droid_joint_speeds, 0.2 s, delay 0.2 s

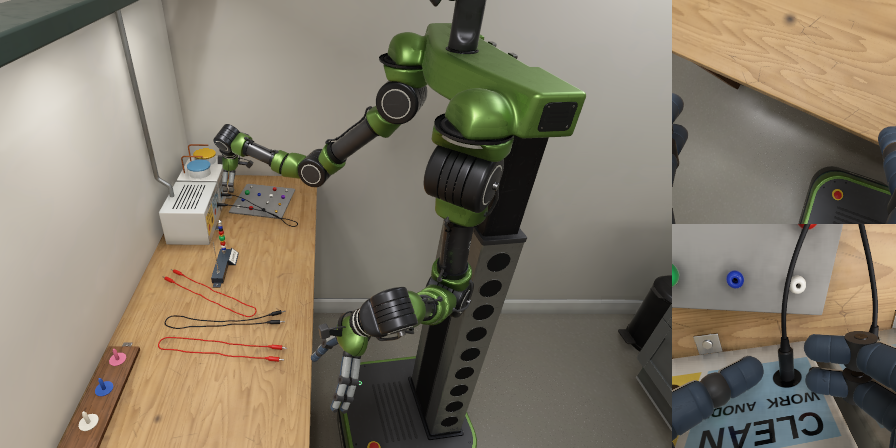R joints 32 37 65 -27 -84 -115, 611 -576 76, 11 13 -99, 10 98 14, 24, tips 0 -21 129, 12 20 131, -12 20 130. L joints 44 -18 144 45 -113 70, 362 360 152, 47 25 -85, 22 -96 -16, 126, tips 0 75 145, 12 -74 147, -12 -74 147. Torso joints 665. Base. Camera 453 928 961, -14 -80 -58, -99 15 3

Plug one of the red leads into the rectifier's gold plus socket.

[-0.07, -0.20, 0.76, -0.41, -0.37, 0.47, 0.81, 0.000, 0.000, 0.000, 0.000, 0.000, 0.000, 0.000, 0.000, 0.000, -0.02, 0.00, 0.00, -0.01, 0.01, 0.01, 0.00, 0.000, 0.000, 0.000, 0.000, 0.000, 0.000, 0.000, 0.000, 0.000, 0.000, 0.000, 0.000, 0.00]
